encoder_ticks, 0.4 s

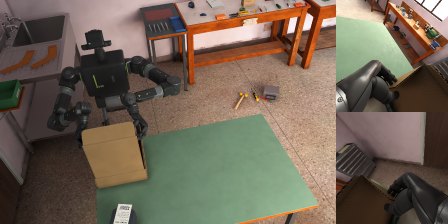R joints 62 21 -44 107 15 -106 139, 594 -118 295, 71 45 -55, 32 -89 -32, 25, tips 12 13 125, 21 53 126, 3 53 128, -13 52 122, -28 49 110. L joints 88 40 -78 110 39 -92 164, 589 156 293, 72 -43 -54, -29 -90 33, 21, tips 12 -15 124, 22 -51 126, 4 -51 126, -12 -50 121, -28 -49 109. Torso joints 290. Base. Camera 1712 236 1499, -73 7 -68, 17 98 -8
2758,2292,1543,3270,2219,843,3628,25,12,13,125,21,53,126,3,53,128,-13,52,122,-28,49,110,3049,2500,1159,3301,2493,1001,3917,21,12,-15,124,22,-51,126,4,-51,126,-12,-50,121,-28,-49,109,290,0,0,2048

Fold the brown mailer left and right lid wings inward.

2743,2310,1524,3309,2202,851,3657,24,12,13,125,21,53,125,3,51,126,-13,52,122,-28,49,110,3038,2510,1149,3341,2455,994,3947,19,12,-15,124,22,-50,126,4,-50,125,-12,-49,121,-28,-49,109,288,0,0,2048
